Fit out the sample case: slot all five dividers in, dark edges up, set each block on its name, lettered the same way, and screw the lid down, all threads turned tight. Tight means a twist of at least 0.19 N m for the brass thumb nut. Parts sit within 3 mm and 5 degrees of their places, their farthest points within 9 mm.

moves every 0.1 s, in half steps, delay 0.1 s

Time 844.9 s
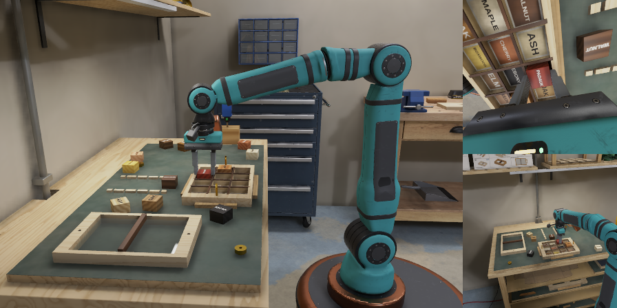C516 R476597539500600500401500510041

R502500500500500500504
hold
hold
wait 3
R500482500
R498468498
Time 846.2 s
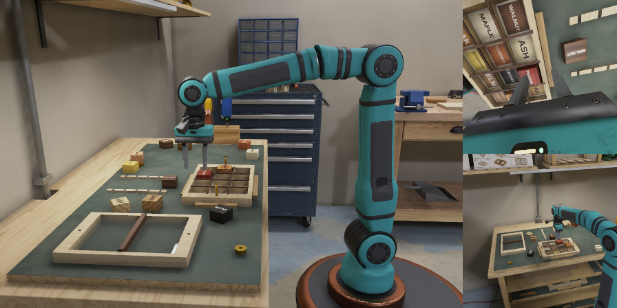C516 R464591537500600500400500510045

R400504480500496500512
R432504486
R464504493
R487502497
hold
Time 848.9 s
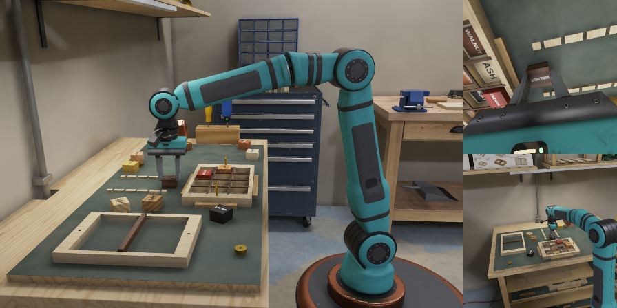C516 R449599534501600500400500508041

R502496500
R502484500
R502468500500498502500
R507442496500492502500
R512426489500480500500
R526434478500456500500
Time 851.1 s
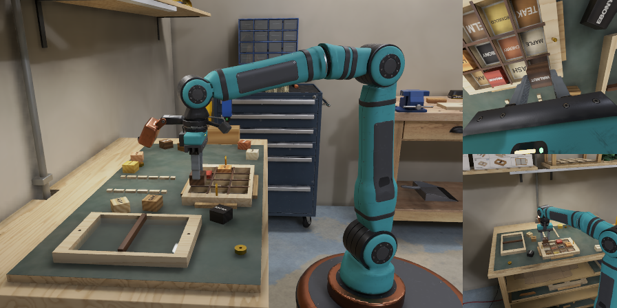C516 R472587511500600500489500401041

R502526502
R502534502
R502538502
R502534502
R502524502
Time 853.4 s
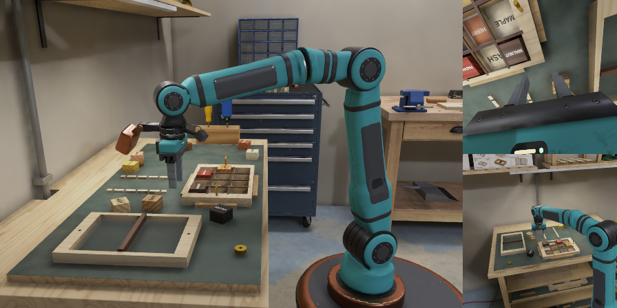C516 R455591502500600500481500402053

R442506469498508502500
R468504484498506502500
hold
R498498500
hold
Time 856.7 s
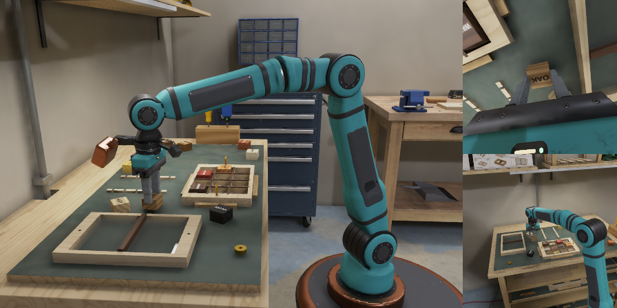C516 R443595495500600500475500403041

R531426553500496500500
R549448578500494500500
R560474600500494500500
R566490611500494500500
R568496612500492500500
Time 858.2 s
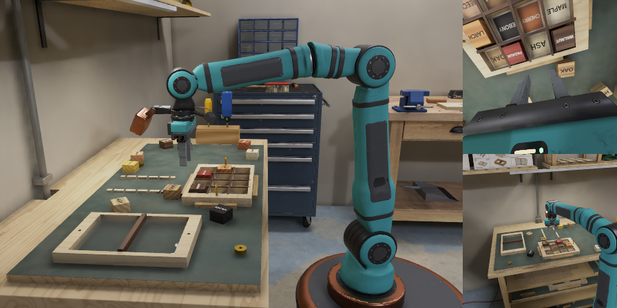C516 R462584528500600500483500401039

R458532425
R461540431500504500519
R476532452
R488520474
R498506492
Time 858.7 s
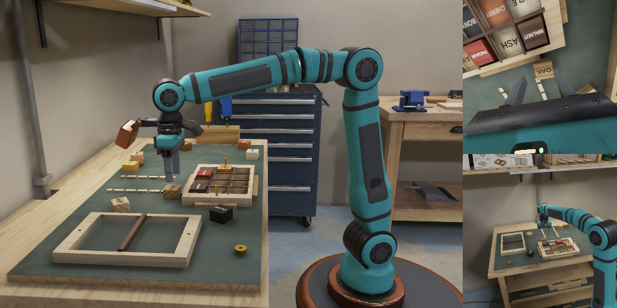C516 R454591514501600500481500402058

hold
hold
hold
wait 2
R502508502
R502520502
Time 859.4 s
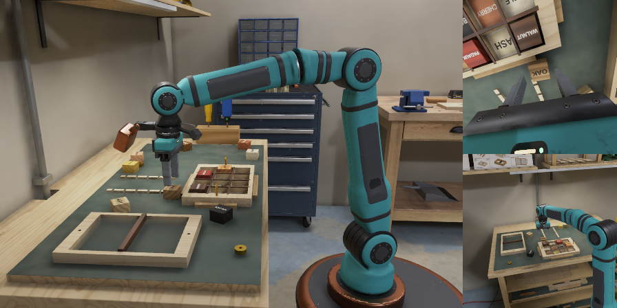C516 R453592513500600500481500402058

R502530502
R502530502
R502522502
R502514502
hold
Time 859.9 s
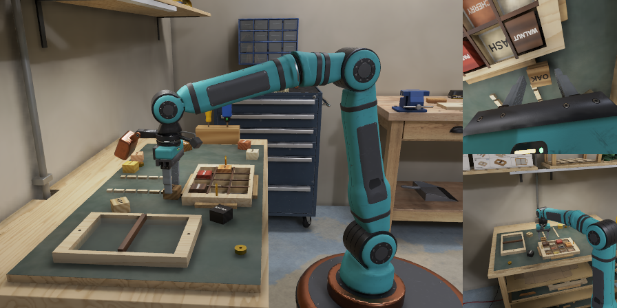C516 R454598513500600500481500402058

hold
hold
R502498502500502500481
hold
hold
hold
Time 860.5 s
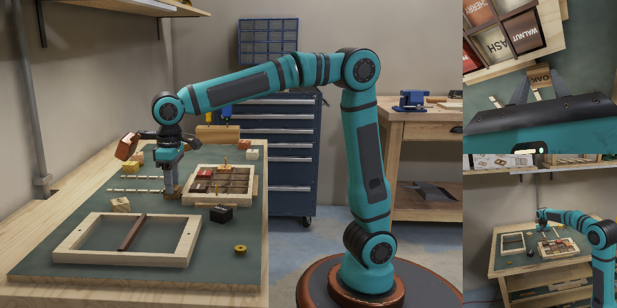C516 R454599514500600500480500402041

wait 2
R500482502
R503464504
R509436512500498502500
R518422527
R534432554500496500500
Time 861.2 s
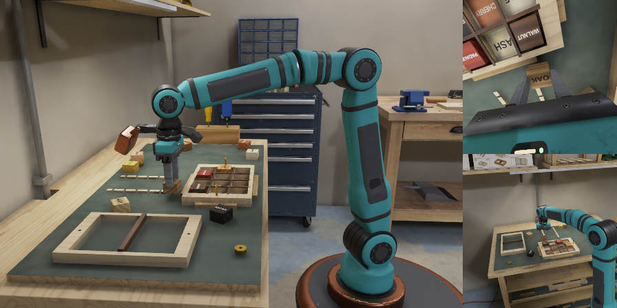C516 R454590515500600500481500402041

R550458582500494500500
R560482602500494500500
R566492613500494500500
R569496614500494500500
R566502613500492500500
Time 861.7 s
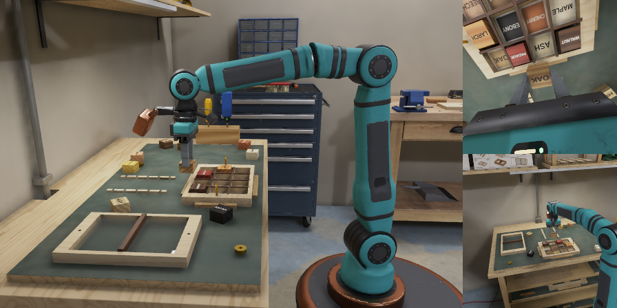C516 R467585536500600500485499401041

R562506603502492500500
R553510589502494500500
R537510560
R521506532
R509502512
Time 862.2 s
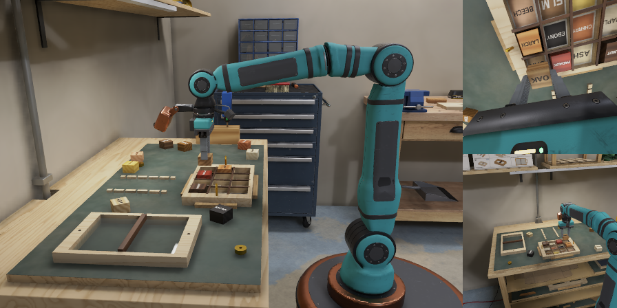C516 R477587553500600500489500401041

R503500504
hold
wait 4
R502498498
hold
hold
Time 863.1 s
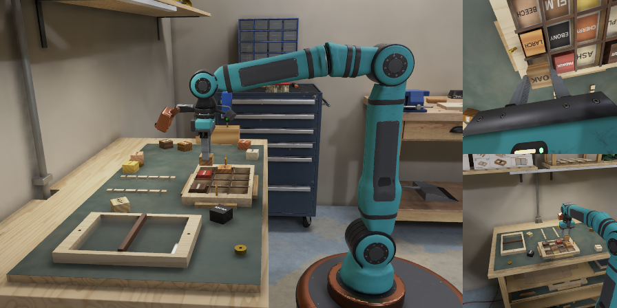C516 R477588553500600500489500401041

hold
R502506500
R502514502
R504526501
R504534501
R502536500
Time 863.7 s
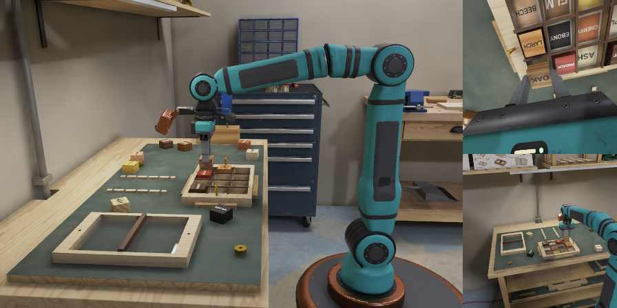C516 R477590553500600500489500401041

R502534500
R502524500
R502516500
hold
R502502500500500500504
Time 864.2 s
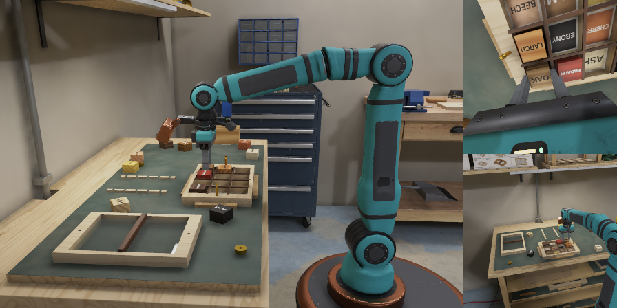C516 R477597553500600500489500401041

hold
hold
hold
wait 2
R502480502
R501464504
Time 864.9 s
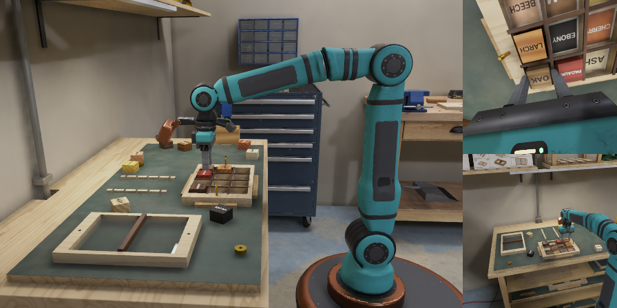C516 R477597553500600500489500401045

R496450519500504500500
R489450537500508500500
R478462570500516500500
R469480596500522500500
R463494618500528500500
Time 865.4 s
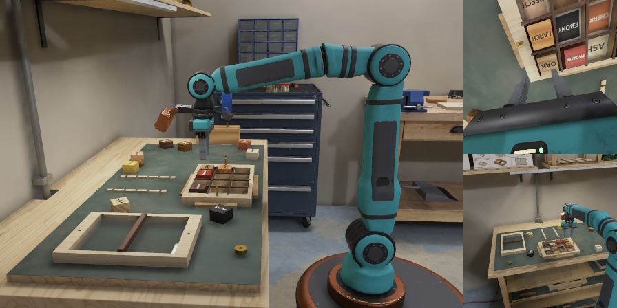C516 R474588564500600500481500402045

R461498625500530500512
R461498627502530500500
R461496629502530502500
R461498629502530502500
R461498629502530502500
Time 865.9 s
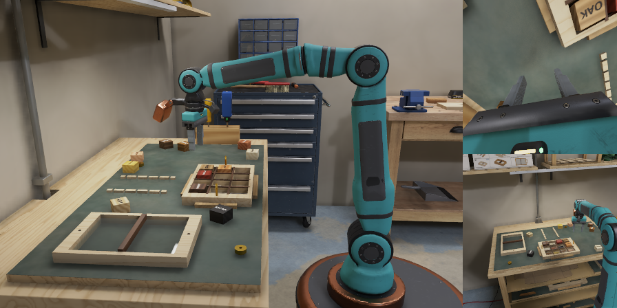C516 R466588588500600500461500408057

R459498627502530500500
R459500627502530500500
R459504625500530500500
R460508623500528500500
R466514611502526500500
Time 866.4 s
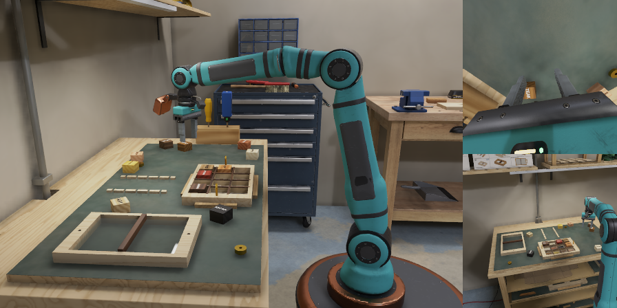C516 R456589619500600499439499421057

R471516594502522500500
R482514561502516502500
R490508533
hold
hold
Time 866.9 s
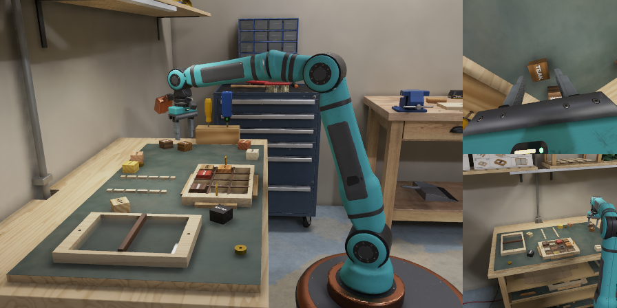C516 R452592633500600500431500428057

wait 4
R501496496
hold
hold
hold
R502508498
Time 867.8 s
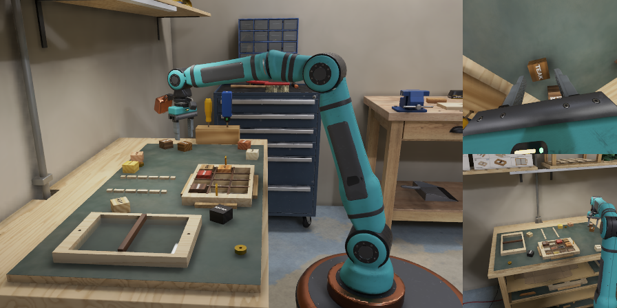C516 R452592633500600500431500428057

R502520498500498500500
R504528497
R502530500
R502522500
R502514500
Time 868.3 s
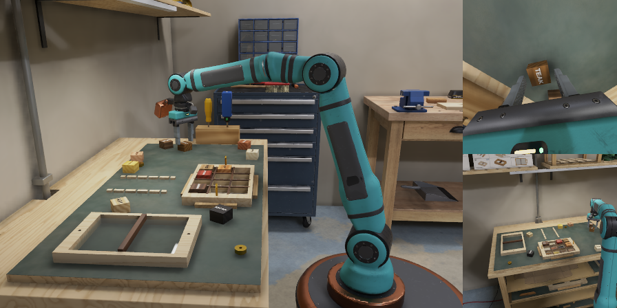C516 R452597633500600500432500427057

R502506498
hold
hold
hold
R502496498500500500482
hold
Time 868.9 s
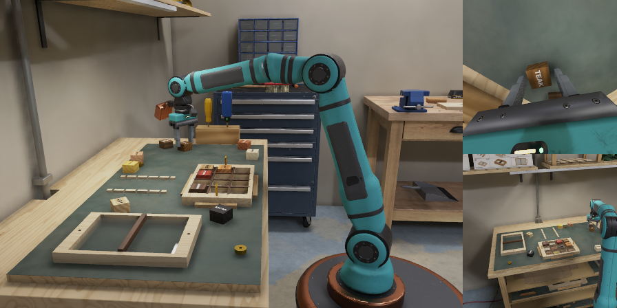C516 R452599633500600500432500427057

hold
hold
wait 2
R502480498500500500497
R503460495
R507430484500504500500
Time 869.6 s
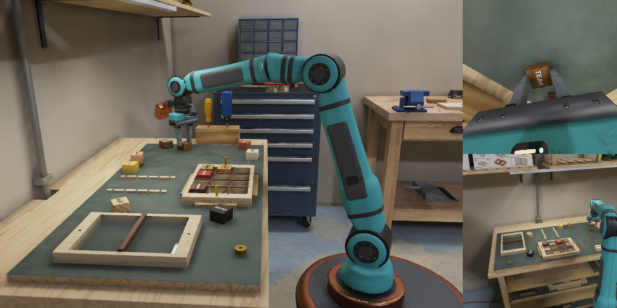C516 R452596632500600500432500427041

R516414468500506500500
R527426435500514500500
R538452406500520500500
R547478382500524500500
R551492373500526500500
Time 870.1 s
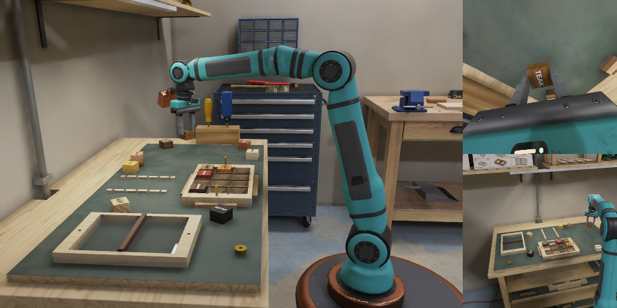C516 R457584618500600500424500435041

R552496369500526500500
R552498369500528500500
R552498369500528500500
R553498371500528500500
R555496370500526500500
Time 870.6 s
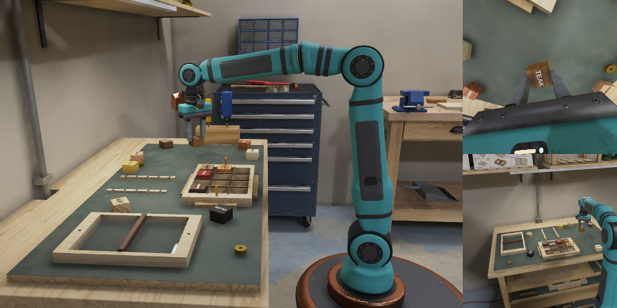C516 R468584590500600501412500452041

R553496371500526500500
R553496371498526500500
R553498371498528498500
R553498371498528498500
R552498369498528498500
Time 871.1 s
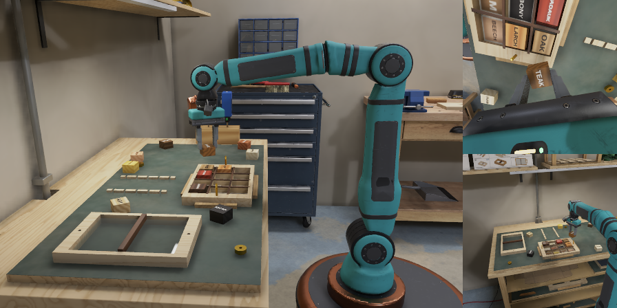C516 R478584564500600501405500470041

R552496369498526500500
R553498371500526500500
R553496371500526500500
R553498371498528500500
R553502371498528500500
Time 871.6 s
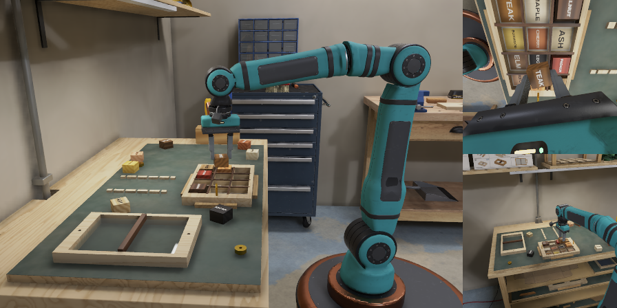C516 R491584533500600501400500492041

R551508373498526498500
R547514384498524498500
R540516400498520498500
R529514433498514500500
R517508462
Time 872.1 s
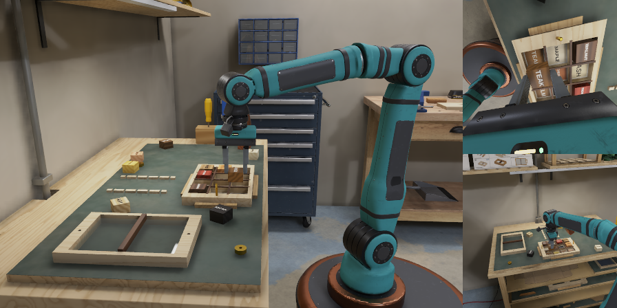C516 R500587509500600501400500510041

R505502485
hold
hold
hold
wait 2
R502498502
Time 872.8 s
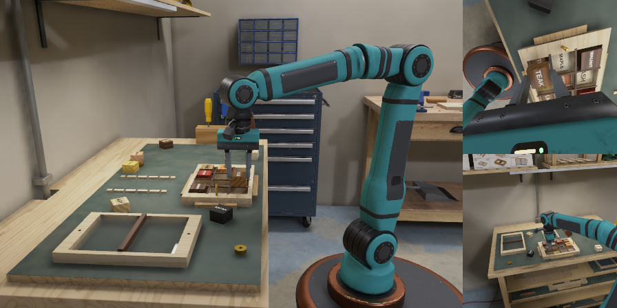C516 R501588507500600500401500511041

R503498504
hold
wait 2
R500506502
R500514502
R502528502
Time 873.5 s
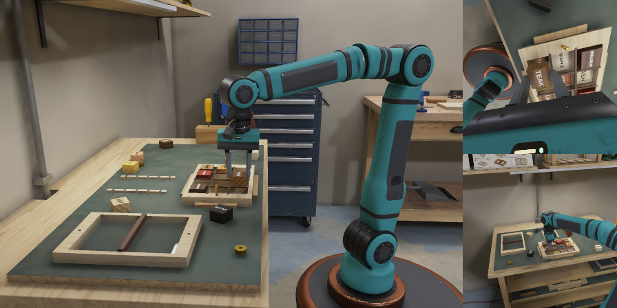C516 R501588508500600500401500510041

R502534500
R504538499
R502532500
R502524502
R502514502
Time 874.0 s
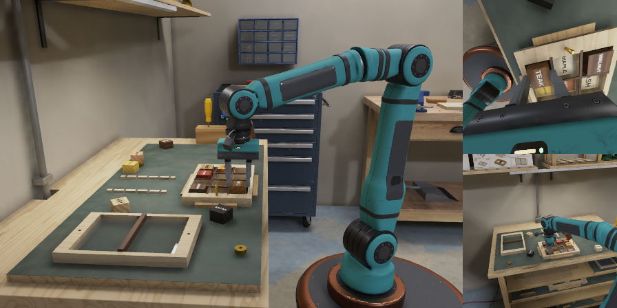C516 R501596508500600500401500510041

R500506502
R502502500500500500504
hold
hold
R502498502
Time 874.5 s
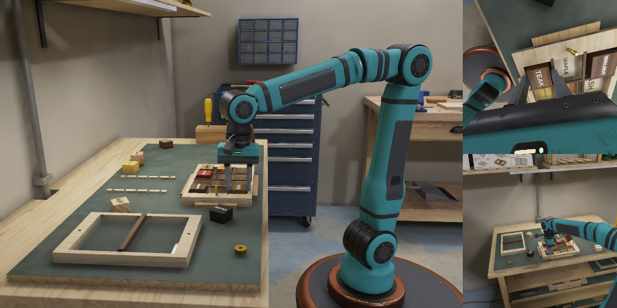C516 R501598508500600500401500510045

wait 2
R502482500
R500464498500502500500
R495440487500506500500
R490430469500514500500
R479444439500528500500
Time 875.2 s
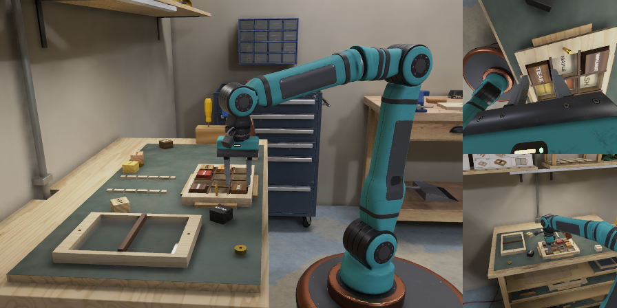C516 R500589506500600500401500514045

R469468410500542500500
R459496390500552500500
R455510383500554500513
R461524394498548500500
R469532410498540500500
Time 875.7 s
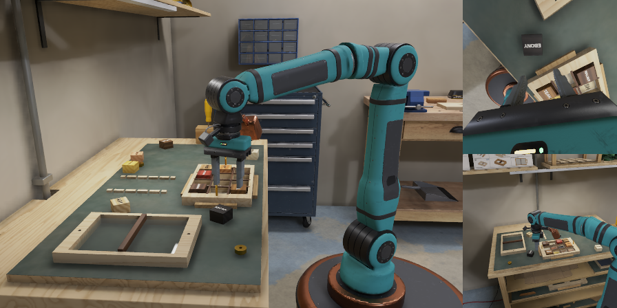C516 R491587484500600501412499548058

R480532443498526500500
R490522471498514500500
hold
hold
R502498502
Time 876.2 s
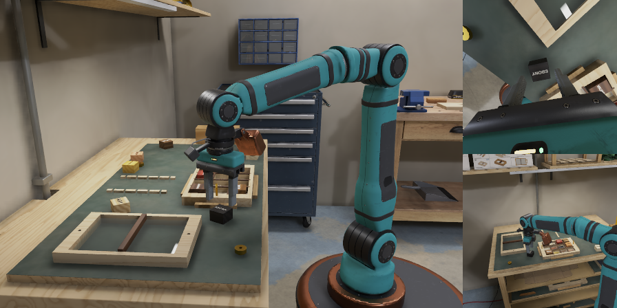C516 R488592476500600500419500558058

hold
hold
R502508502
R500520502
R500528502
R500530502
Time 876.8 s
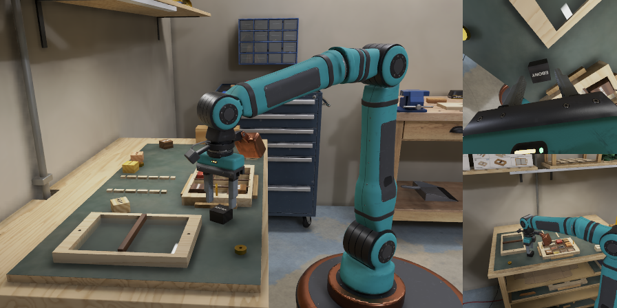C516 R488595476500600500418500558058

R502522502
R502514502
R502506502
hold
hold
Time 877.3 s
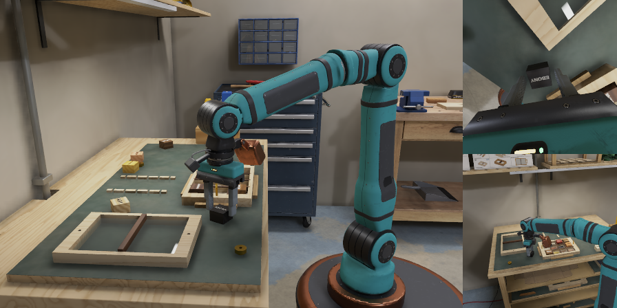C516 R488599476500600500418500558058

R502498502500500500481
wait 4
R502498502500500500497
hold
hold
R502480502
R503458504
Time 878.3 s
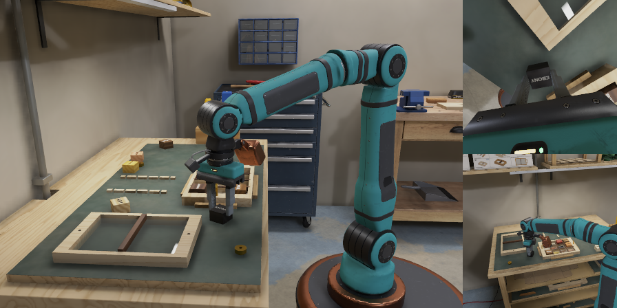C516 R488599476500600500418500558041

R502426512500492500500
R501408524500478500500
R503408554500448500500
R503426581500422500500
R503454604500402500500
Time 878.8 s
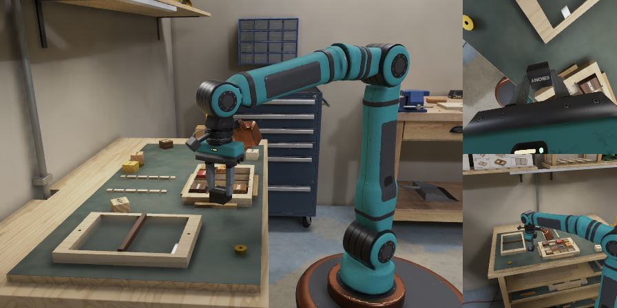C516 R488583481500600500409500542041

R503478612500394500500
R506494615500390500500
R506498617500388500500
R506502617500388502500
R504506618500388502500
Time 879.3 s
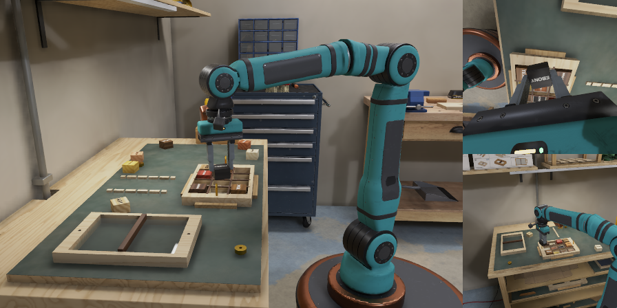C516 R489579506501600499407501462041

R504514618500388502500
R504524618500390502500
R504532609500396502500
R504534595502408502500
R503528571502432502500
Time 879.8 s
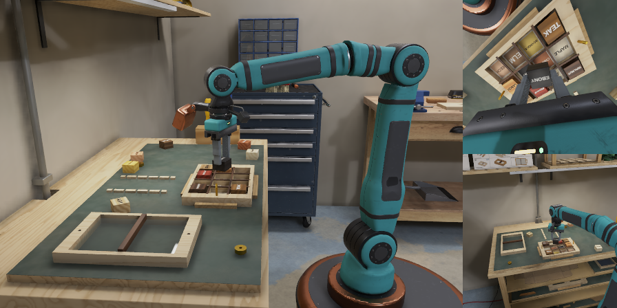C516 R489583528500600499459499409041

R503518542502462502500
R502508518500484500500
hold
hold
R502498500
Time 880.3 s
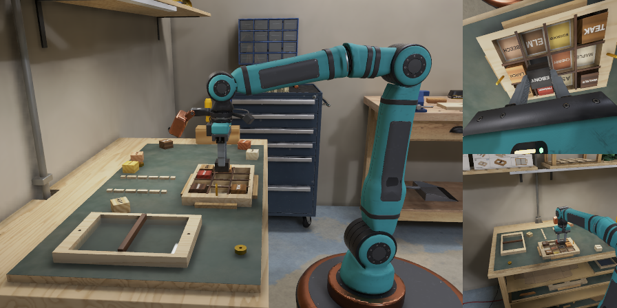C516 R490588538500600500489500401041

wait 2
R502502500
R504510501
R504522501
R504532501
R502536500
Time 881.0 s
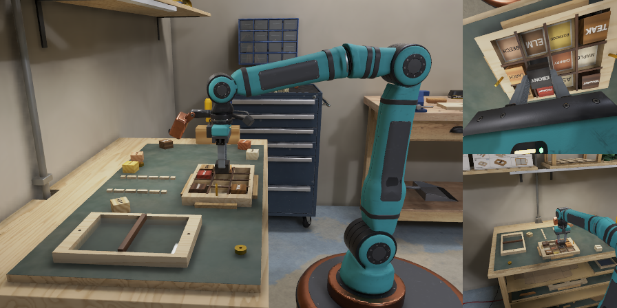C516 R490590538500600500489500401041

R502536500
R502528500
R502520502
hold
R502502500500500502505
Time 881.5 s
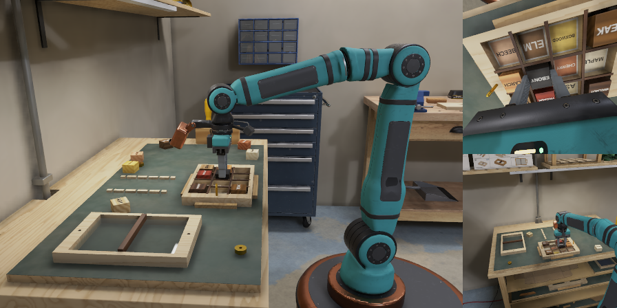C516 R490597538500600500489500401041

R502500500500500500504
hold
R502498502500500500500
hold
hold
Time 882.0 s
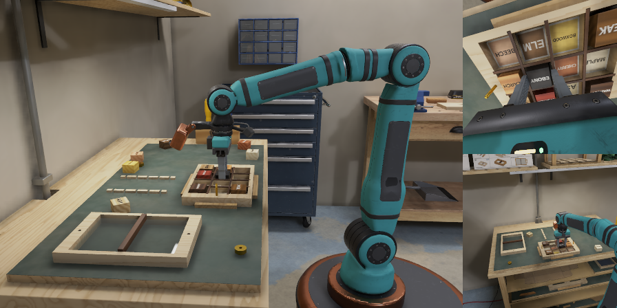C516 R490598538500600500489500401045

R502498500
hold
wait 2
R502482500
R499464504
R492448518500504500500
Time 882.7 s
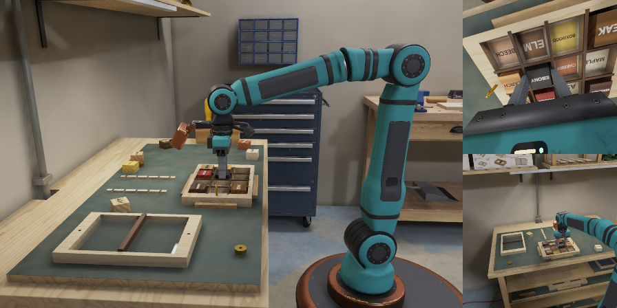C516 R490596538500600500489500401045

R481448537500508500500
R464464565500514500500
R451480590500518500500
R441494608500522500500
R439498617500524500512
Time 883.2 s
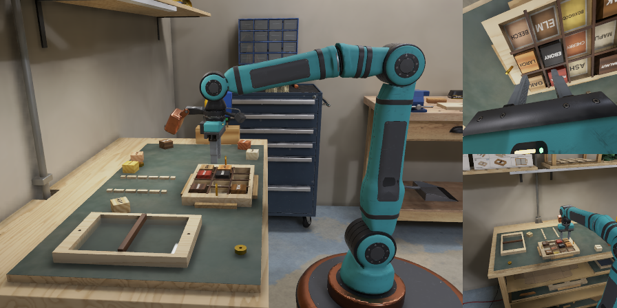C516 R483588550500600500480500402045

R437498619502524500500
R437498619502524500500
R435500620502524500500
R435498618502526502500
R435498620502526502500
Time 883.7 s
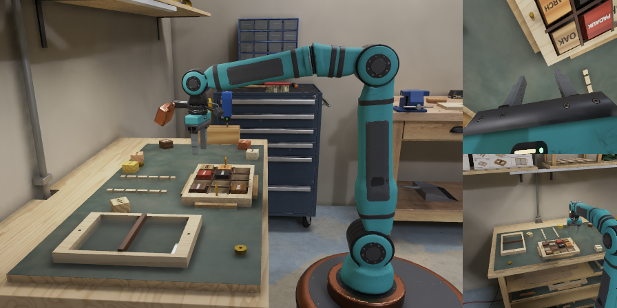C516 R469588576501600499463500407057

R437498617502526502500
R437500619500524500500
R437500617500524500500
R435498618502524500500
R435498618502524502500
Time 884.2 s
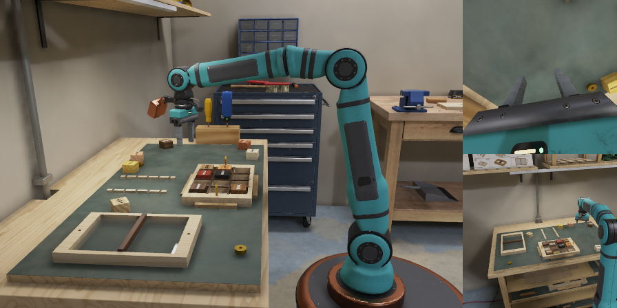C516 R453588604501600499444500417057

R436498615502524502500
R437500617502524502500
R436502615502526500500
R438508613502524500500
R444514602500522500500
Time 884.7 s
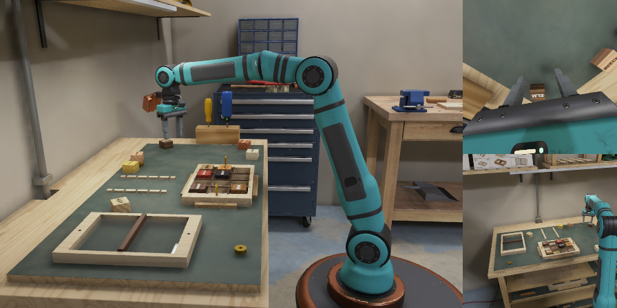C516 R440589628500600500430500428057

R452516586500518500500
R469512558500512500500
R484508530502508502500
hold
hold
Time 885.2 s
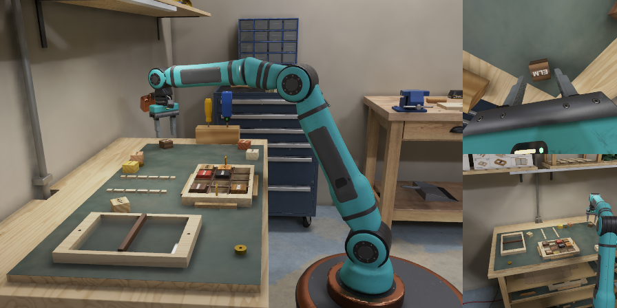C516 R432592643500600500423500436057

hold
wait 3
R501496496
hold
hold
hold
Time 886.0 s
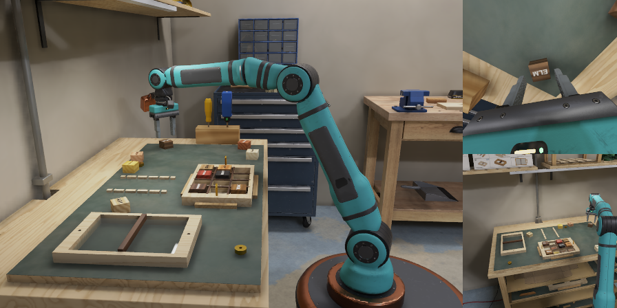C516 R432592642500600500423500437057

R502508498
R502518498
R502528498500502500500
R502528498
R502522500
R502514500
